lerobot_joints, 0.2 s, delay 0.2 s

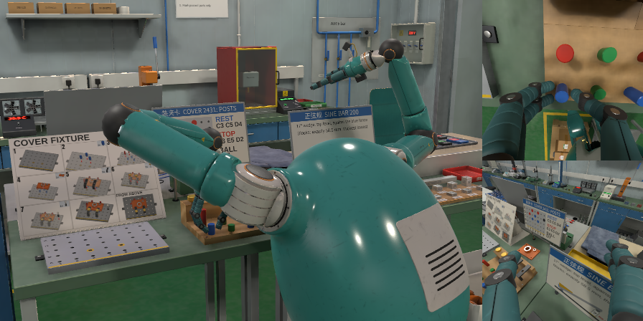R joints 31 89 70 113 96 -96 102, 405 -424 403, 88 21 -42, 28 -96 11, 126, tips 0 -75 146, 12 74 147, -12 74 147. L joints 136 56 -97 119 -72 72 -23, 409 62 44, 0 0 -100, -33 -94 0, 24, tips 0 21 145, 12 -20 146, -12 -20 146. Torso joints 378. Base. Camera -642 956 547, 70 -67 -23, -70 -72 -1
{"right_j1.pos": 31.4, "right_j2.pos": 88.9, "right_j3.pos": 70.1, "right_j4.pos": 113.1, "right_j5.pos": 95.7, "right_j6.pos": -96.5, "right_j7.pos": 102.4, "right_grip.pos": 100, "right_thumb_x.pos": 0.0, "right_thumb_y.pos": -74.9, "right_thumb_z.pos": 145.6, "right_index_x.pos": 11.5, "right_index_y.pos": 73.6, "right_index_z.pos": 146.7, "right_middle_x.pos": -11.5, "right_middle_y.pos": 73.6, "right_middle_z.pos": 146.7, "left_j1.pos": 136.4, "left_j2.pos": 55.6, "left_j3.pos": -97.4, "left_j4.pos": 118.7, "left_j5.pos": -72.1, "left_j6.pos": 72.0, "left_j7.pos": -22.9, "left_grip.pos": 19, "left_thumb_x.pos": 0.0, "left_thumb_y.pos": 21.1, "left_thumb_z.pos": 145.0, "left_index_x.pos": 11.5, "left_index_y.pos": -20.4, "left_index_z.pos": 146.3, "left_middle_x.pos": -11.5, "left_middle_y.pos": -20.4, "left_middle_z.pos": 146.3, "t1.pos": 378.1, "forward.pos": 0.0, "left.pos": 0.0, "turn_left.pos": 0.0}

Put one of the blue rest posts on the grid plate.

{"right_j1.pos": 31.4, "right_j2.pos": 88.9, "right_j3.pos": 70.1, "right_j4.pos": 113.1, "right_j5.pos": 95.7, "right_j6.pos": -96.5, "right_j7.pos": 102.4, "right_grip.pos": 100, "right_thumb_x.pos": 0.0, "right_thumb_y.pos": -74.9, "right_thumb_z.pos": 145.6, "right_index_x.pos": 11.5, "right_index_y.pos": 73.6, "right_index_z.pos": 146.8, "right_middle_x.pos": -11.5, "right_middle_y.pos": 73.6, "right_middle_z.pos": 146.8, "left_j1.pos": 136.4, "left_j2.pos": 55.6, "left_j3.pos": -97.5, "left_j4.pos": 118.7, "left_j5.pos": -72.2, "left_j6.pos": 71.9, "left_j7.pos": -22.9, "left_grip.pos": 14, "left_thumb_x.pos": 0.0, "left_thumb_y.pos": 18.1, "left_thumb_z.pos": 145.4, "left_index_x.pos": 11.5, "left_index_y.pos": -16.2, "left_index_z.pos": 146.7, "left_middle_x.pos": -11.5, "left_middle_y.pos": -16.2, "left_middle_z.pos": 146.7, "t1.pos": 378.1, "forward.pos": -0.1, "left.pos": 0.2, "turn_left.pos": 0.0}
